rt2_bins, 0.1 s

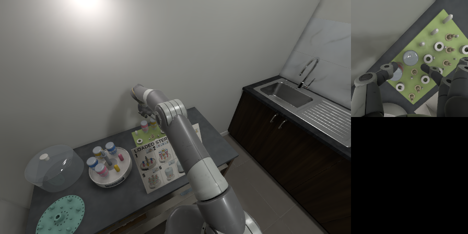R 776 327 161, 24 -9 -97, -36 -93 0, 59, tips 0 -42 175, 30 122 159, 0 40 178, -30 122 159. Base. Camera 22 155 906, 71 -1 -70, -2 -100 0

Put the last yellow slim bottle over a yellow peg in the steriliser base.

0 131 126 126 128 127 126 156 128 128 128 128 128 128 128 128 128 128 128 128 128 128 128
